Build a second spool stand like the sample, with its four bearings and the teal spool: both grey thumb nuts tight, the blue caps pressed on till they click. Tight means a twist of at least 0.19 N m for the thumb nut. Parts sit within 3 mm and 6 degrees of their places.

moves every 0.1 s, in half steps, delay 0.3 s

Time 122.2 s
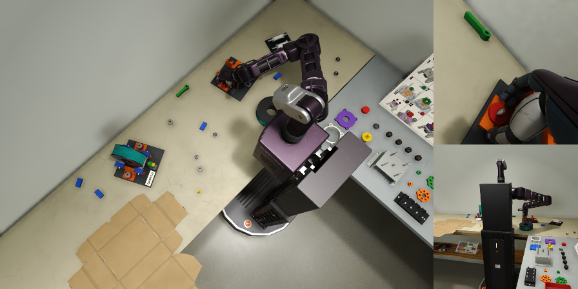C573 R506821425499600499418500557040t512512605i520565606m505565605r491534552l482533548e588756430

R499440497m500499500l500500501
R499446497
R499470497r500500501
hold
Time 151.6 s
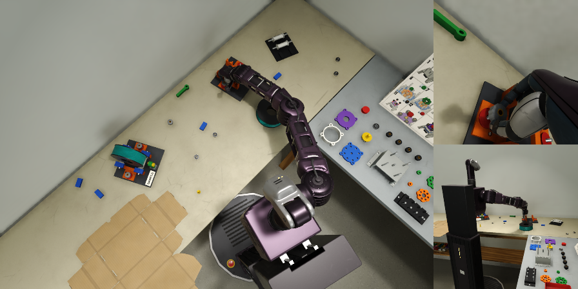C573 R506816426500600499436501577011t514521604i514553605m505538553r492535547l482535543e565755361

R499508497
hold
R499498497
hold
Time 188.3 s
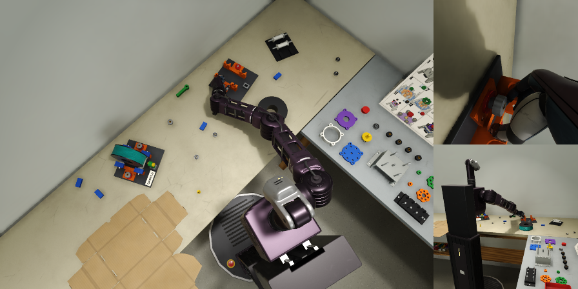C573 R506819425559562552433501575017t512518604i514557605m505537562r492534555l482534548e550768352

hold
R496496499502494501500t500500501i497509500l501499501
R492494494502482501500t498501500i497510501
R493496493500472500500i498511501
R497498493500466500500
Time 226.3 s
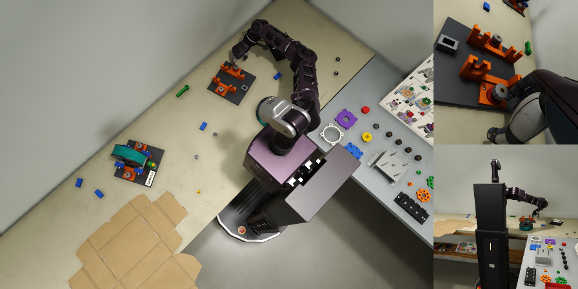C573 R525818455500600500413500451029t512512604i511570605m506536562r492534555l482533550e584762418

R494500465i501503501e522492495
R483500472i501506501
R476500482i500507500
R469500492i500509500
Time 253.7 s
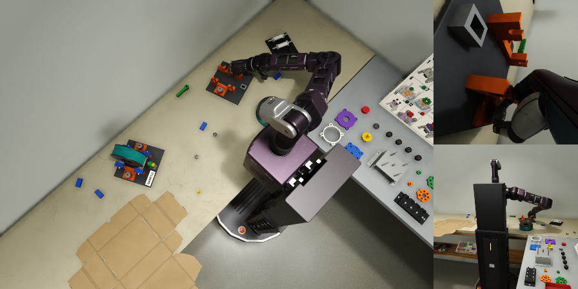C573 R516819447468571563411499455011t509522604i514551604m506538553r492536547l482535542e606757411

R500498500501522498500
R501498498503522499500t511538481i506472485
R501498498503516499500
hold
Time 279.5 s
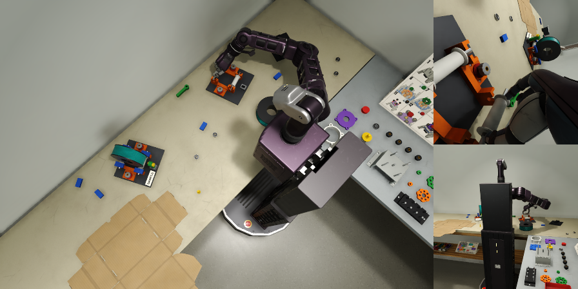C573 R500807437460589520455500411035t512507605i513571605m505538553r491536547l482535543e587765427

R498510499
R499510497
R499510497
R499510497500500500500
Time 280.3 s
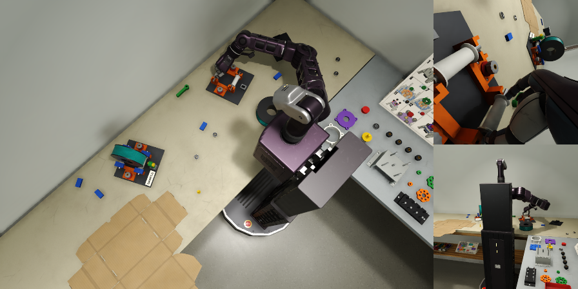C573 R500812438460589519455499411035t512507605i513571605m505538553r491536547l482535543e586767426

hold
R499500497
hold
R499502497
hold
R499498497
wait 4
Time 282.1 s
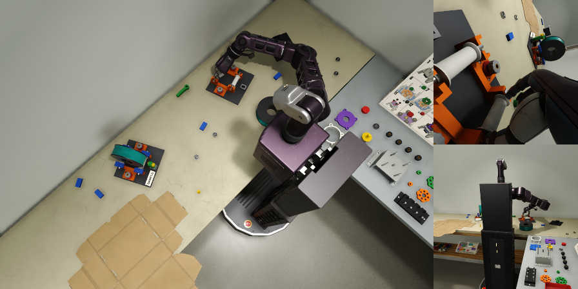C573 R500813438460589519455499411037t512505605i513572606m505538553r491536547l482535543e586768426

Rt501497500m500500505r501497504l501498504
Ri500501500m500500505r500499505l501498504
R501492498m500500504l500500503
R501478498m500499504r500501503l500500503
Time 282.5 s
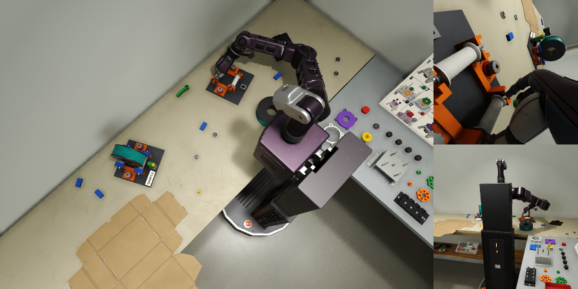C573 R500813438460589519455499411045t512500605i512579606m505537557r491535549l482534544e586768426

R499464504m500500502r500500502
R499456516r500500502
R498454528l500500501
R498460532r500500501
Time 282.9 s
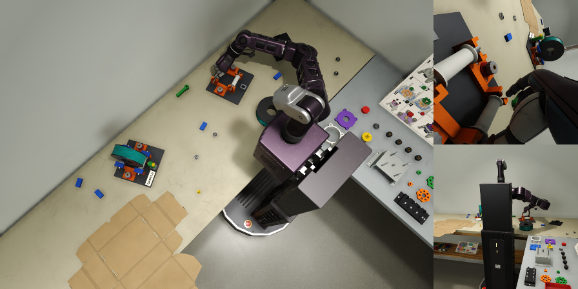C573 R500811438460590519455499411046t513500605i513579606m505537561r491534553l482533548e586767426

R499474523
R501486510
hold
R499498497500500500500
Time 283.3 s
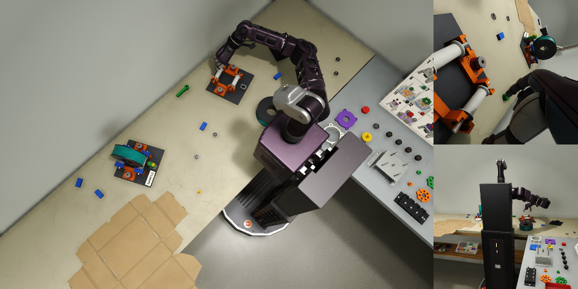C573 R500803443460589519455499411046t513500605i513579606m505537562r491534555l482533550e585763428

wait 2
Rt500499500i500502500
Rt500496500i500505500
Rt500492499i500508499
Rt500491499i500508498
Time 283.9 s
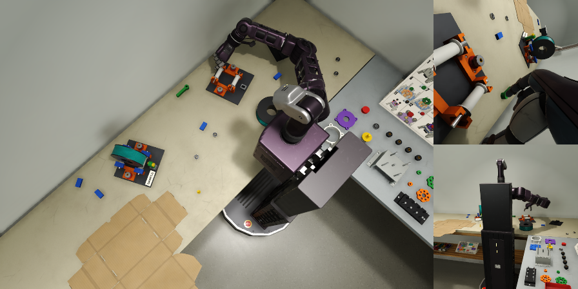C573 R500801444460589519455499410046t513500605i513579606m505537562r492534555l482533550e584763428

hold
hold
hold
hold
R498502470500490500500t500506501i500494502
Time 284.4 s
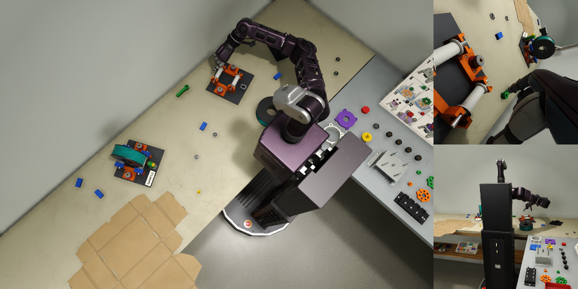C573 R500801444460589519455499410059t513491604i512588604m505537562r492534555l482533550e584763428

R497506443500478500500t500512498i500488496
R495510417501470503500t500515492i500488495
R493512405501466503500t500513488i500489488e498504499
R492512399501464503500t500510489i501491489e494498501
R494512400499462502500t501511493i501490492e487504498
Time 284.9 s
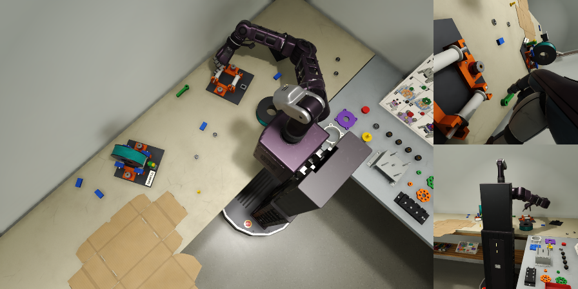C573 R500801441459590517460499409056t513493604i512586605m505537562r492534555l482533550e584763428

R494514400499462502500t500504498i500501500e480514494
R493514402499462502500t500503499i500498500m500500499r500500499l501500499e473510497
R491512398499462502500t500501499i500498499m500500501r500500501l501500500e469504499
R491512401499464502500t500505499i501492497m500500499r500500499l500500499e464508496
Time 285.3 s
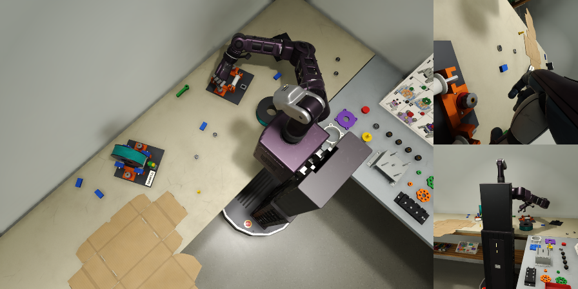C573 R498804422454589507483499401031t513509593i513569593m505537562r492534555l482533550e583765427

R492512399501462503500t500508498i501490496m500500497r500500497l500500498e458508494
R492512399501462503500t501510498i502490497m500500497r500500497e453504495
R491512401499464502500t500497500i500500501m500500501r500500501l500500501e449508490
R492512406499466502500t500496501i499505502m500500503r500500502e445512485
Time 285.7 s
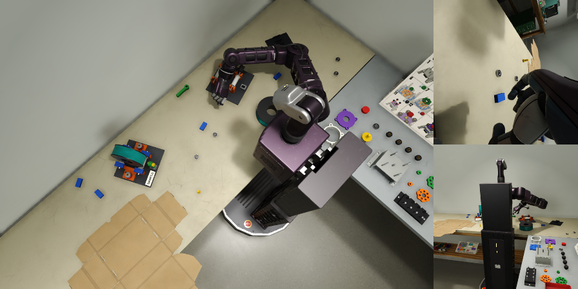C573 R497807401453588494510499400025t513514591i513566592m505537562r492534555l482533550e577766427

R494510415499468502500e446502488
R493508423501472503500r500500501e447498489
R494508436499476502500e455504485
R495506449500480500500e465508484
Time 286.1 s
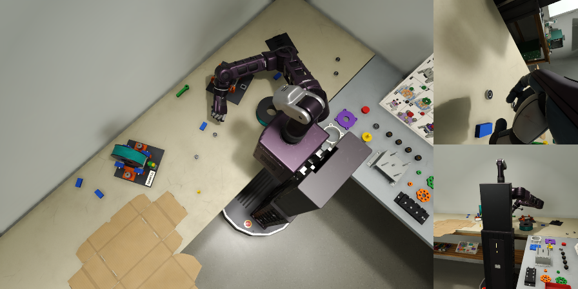C573 R495810378455587481538499408018t514518590i514560591m505537561r492534554l482533549e566768425

R499504468
hold
hold
hold
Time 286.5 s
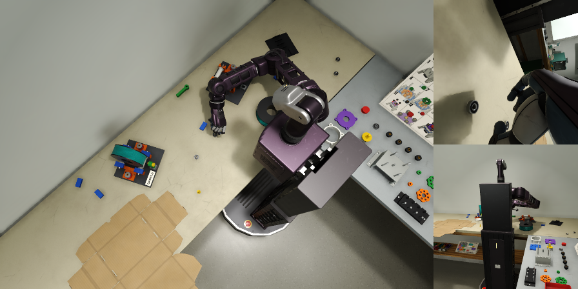C573 R494812364459587473554500416021t513516590i514563591m505537562r492534555l482533550e557769422

hold
R498522499
R500544500
R501554498499498502500
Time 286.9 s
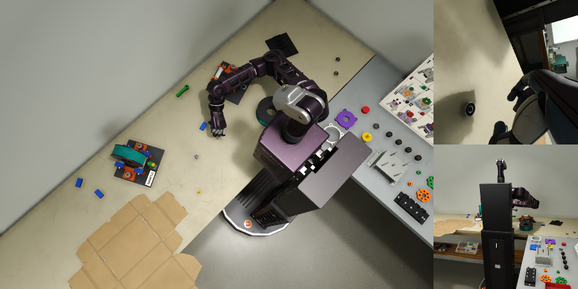C573 R494812363459587472556500417021t513516590i514563591m505537562r492534555l482533550e556769421

R501550498
R501542498
R500532500
R499518497
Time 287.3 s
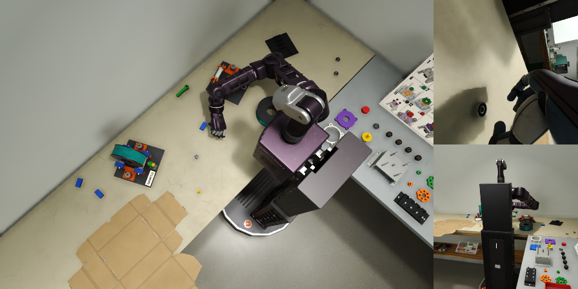C573 R494818363459587472556500417021t513516590i514563591m505537562r492534555l482533550e557773419

R499506497
hold
hold
hold
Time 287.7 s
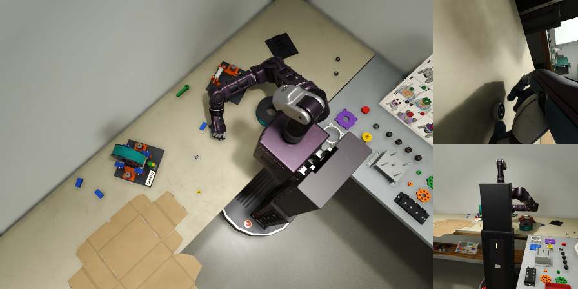C573 R494826363458586471556500417021t513516590i514563591m505537562r492534555l482533550e557776417

hold
R498498499
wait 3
R499502497
R499506497
R501508498
R501508498
R499508497501502498500
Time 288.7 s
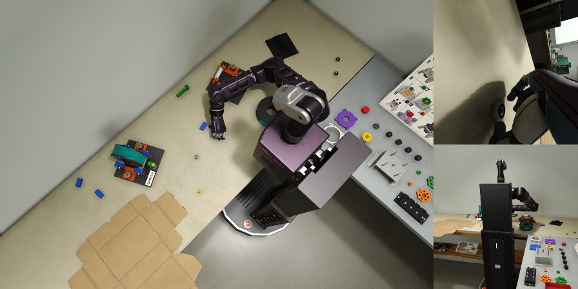C573 R494826363458586471556500417021t513516590i514563591m505537562r492534555l482533550e557776417

R499508497
R499506497
R499500497
hold
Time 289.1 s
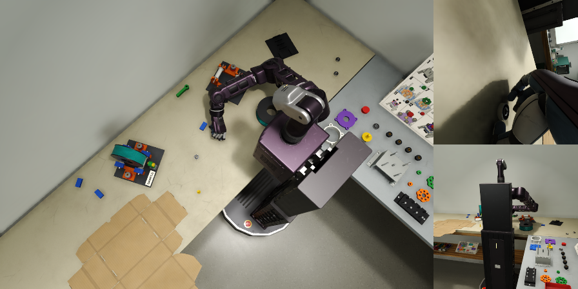C573 R494828363459586472556500417021t513516590i514563591m505537562r492534555l482533550e557776417

Ri500500501
hold
hold
R498500499
Rt501505500i501495500
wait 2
Ri500495500
Rt500501500i500495500
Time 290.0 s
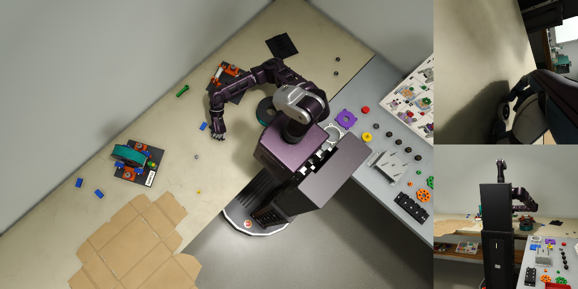C573 R494828363459587472556499417018t514518591i514561592m505537562r492534555l482533550e557777417

Rt500501500
Rt500503500i500495500
Ri501495500
Rt500500499i500499500
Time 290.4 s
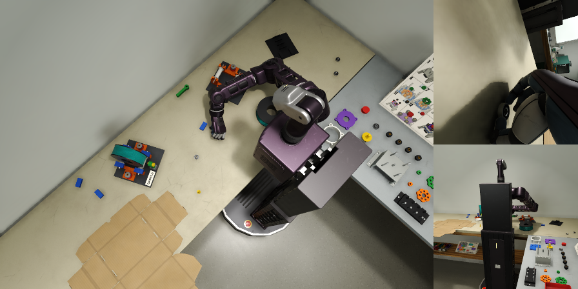C573 R494828363459587472555500417012t514522590i514555591m505537562r492534555l482533550e557777417

Rt501503498i501496498m500500499r500500499l501500499
R498504499t501508497i501493496m500500497r500500497l501500498
Rt501509497i502492496
Rm500500497l500500498
R499500497t501509497i502491496m500500497r500500498l500500498
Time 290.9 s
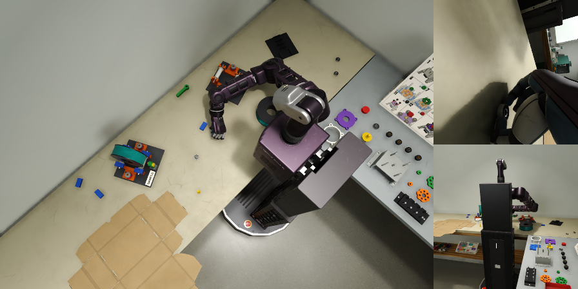C573 R494828363459587472555500417010t514522590i515553592m505537562r492534555l482533550e557776417

Rr500500498
R501502498t501508496m500500497r500500498l501500498
Rr500500498
Rm500500498r500500498l500501498
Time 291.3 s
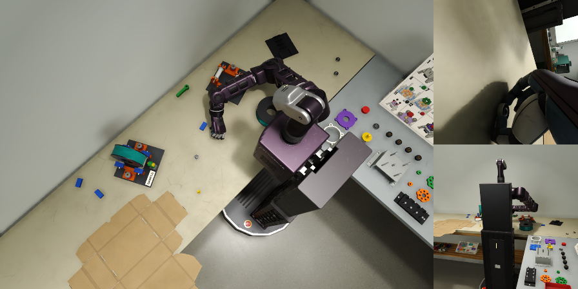C573 R494828363459587472555500417009t514523590i516553591m505537558r492534552l482533547e557776417

Rm500500498r500500498l500500498
Rm500500498r500501498l500500498
Rm500500498l500501499
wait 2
R499470497m500501499r500501499l500501499
R500440500500502500500
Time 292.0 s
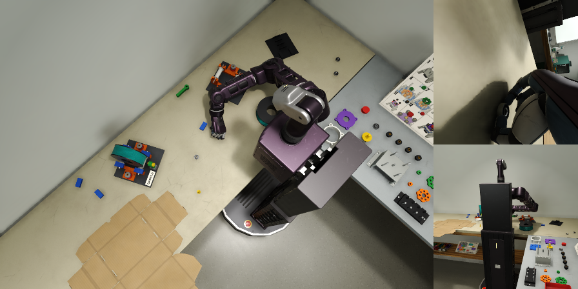C573 R494828363459587472555500417009t515524590i516553591m505537554r492534548l482534543e557776417

R506434513501514496500t500507497i500492496
R512452525499526490500t500505498i500493497r499501499
R513470530498532484500t500504498i501494497
R514480533498536484500t500502498i501496498
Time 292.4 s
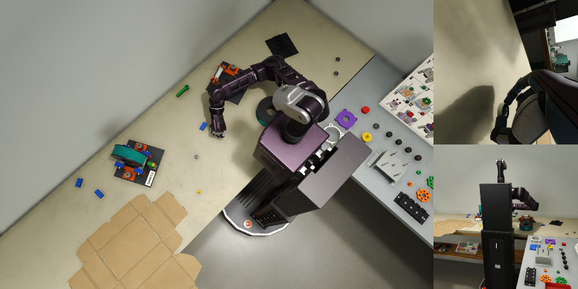C573 R495820364458587473554500416009t515524590i516553592m505538552r492535547l482535543e557774419

R513486535498536484500
R513488535498536484500m500500501r500500501l500500501
R513488535498536484500t499502499
R513486535498536484500e535478516
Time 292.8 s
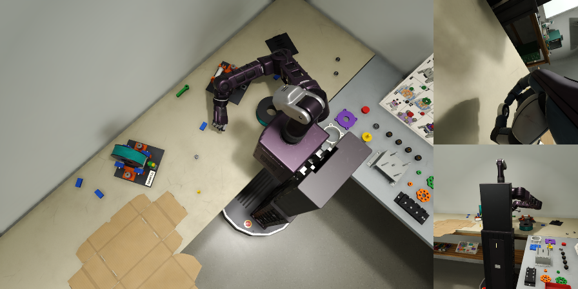C573 R497814370461590481535495407009t515524590i515553592m505538552r491536547l482535542e564770423

R513486535498536484500
R513486535498534484500
R514488533500534486500
R513488535500536486500
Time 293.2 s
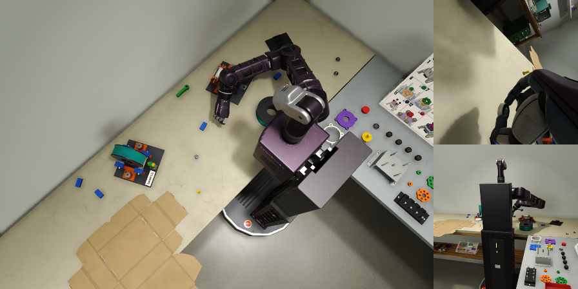C573 R501812379469594490506491401009t515524590i515554591m505538553r491536548l481535543e571767426

R513486535498536484500
R513486535498536484500
R513488535500536486500
R513488535500536486500
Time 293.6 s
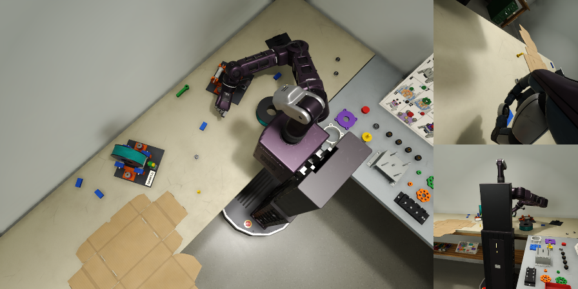C573 R504809387477597496480491403009t514524590i515554591m505538553r491536548l481535543e578763428

R513486535498534484500
R512486537498534484500
R512488537495536485500
R512492537493536486500
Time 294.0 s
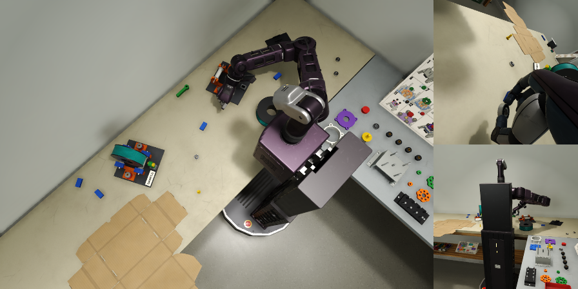C573 R507807395487599499454494411009t514524590i515554591m505538553r491536548l481535543e584759430

R513494538489534488500
R515496539482532491500
R515500539477530495500e531492497
R513504538475528498500e529496495
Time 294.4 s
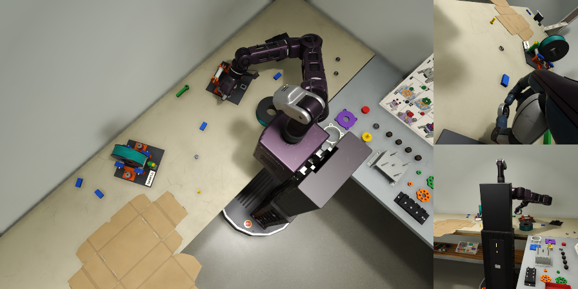C573 R510804403498600497433496426009t514524590i515554591m505538553r491536548l481535543e589756430

R513504535472528498500
R513504535472528498500
R515504536473526497500
R515506536473526497500
